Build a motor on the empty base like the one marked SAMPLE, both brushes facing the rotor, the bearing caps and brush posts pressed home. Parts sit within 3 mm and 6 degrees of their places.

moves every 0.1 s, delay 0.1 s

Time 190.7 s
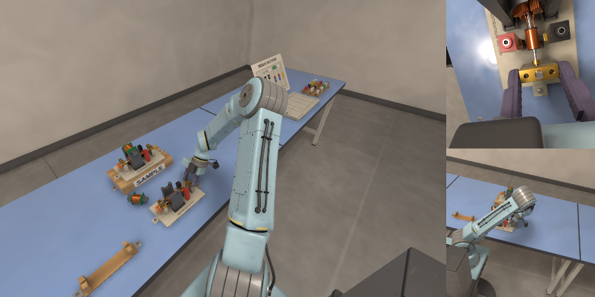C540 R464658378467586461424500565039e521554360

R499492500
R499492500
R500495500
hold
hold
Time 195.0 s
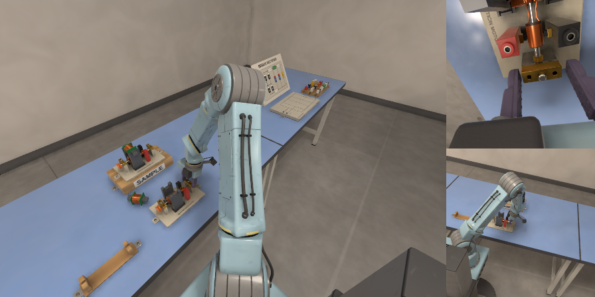C540 R465658378488598485424500565049e503542349

R499499501508500494500
R498499502503500498500
hold
hold
R500501500
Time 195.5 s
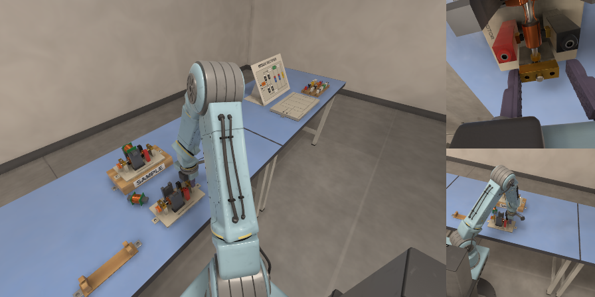C540 R465658379500600499424500565049e494539344

R500501500500500500460
R500500500500500500460
R500500500500500500460
R500500500500500500460
hold
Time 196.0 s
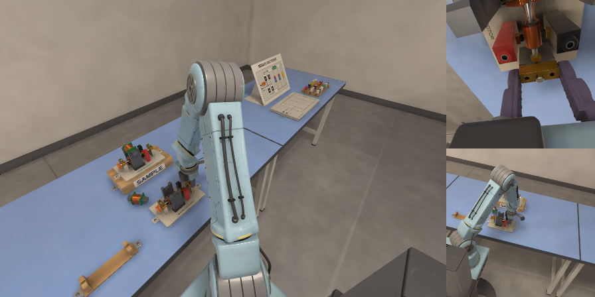C540 R465658379500600499424500565040e493539344

hold
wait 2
R500502501
R500505501501500500500
R500507501
R500510501
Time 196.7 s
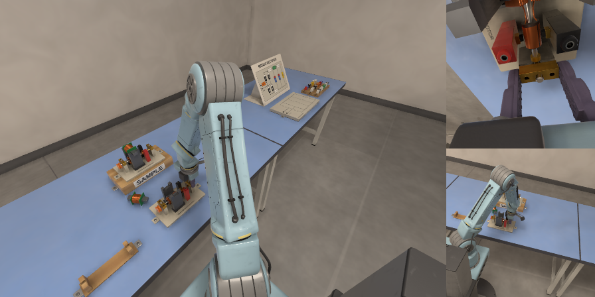C540 R465659379499600500424499565039e493539345

R500511501
R500511501
R500508501
R500504501
R500501501
